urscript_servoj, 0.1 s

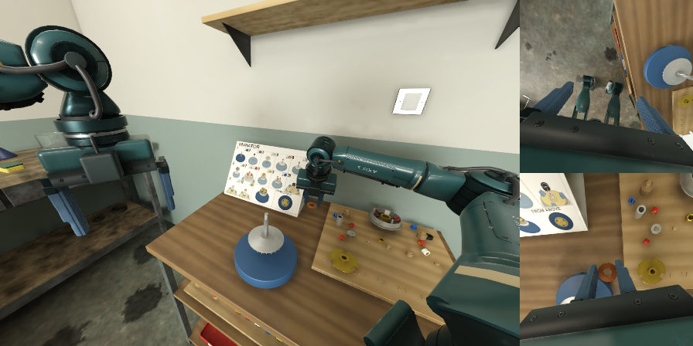R joints 101 78 -94 107 -104 92 79, 448 -449 177, 22 -24 -95, -77 -64 -2, 31. L joints 122 17 -93 87 -59 98 -108, 416 24 332, 0 0 -100, 0 -100 0, 110. Torso joints 311. Base. Head -30 25. Camera 109 -46 512, 79 -45 -42, -50 -87 0
servoj([1.7686, 1.3613, -1.6426, 1.8717, -1.8163, 1.5976, 1.3771]) # right
rq_move(183) # right
servoj([2.1377, 0.2899, -1.6202, 1.5123, -1.0326, 1.7132, -1.8932]) # left
rq_move(0) # left
set_torso([0.311])
set_base([0.000, 0.000, 0.0000])
set_head([-0.5241, 0.4352])

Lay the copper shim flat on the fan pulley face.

servoj([1.7786, 1.2892, -1.6000, 1.9580, -1.7700, 1.6604, 1.4655]) # right
rq_move(186) # right
set_base([0.000, 0.000, -0.0004])
set_head([-0.5230, 0.4354])
